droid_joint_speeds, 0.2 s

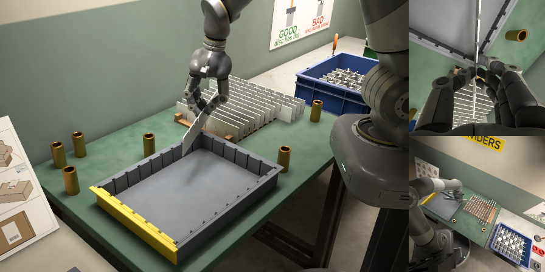R joints -9 17 -38 120 8 49 -43, 496 -190 1003, 13 0 -99, 97 -22 13, 0, tips 0 -12 175, 30 7 178, 0 7 178, -30 8 178. Torso joints 768. Base. Camera 433 822 1501, 5 -86 -51, -100 -7 2

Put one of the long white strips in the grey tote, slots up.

[-0.62, 0.03, -0.06, -0.02, -0.07, -0.13, 1.25, 1.00, 0.000, 0.000, 0.000, 0.000, 0.000, 0.000, 0.000, 0.000, 0.000, 0.000, 0.000, 0.000, 0.000, 0.000, 0.000, 0.00]
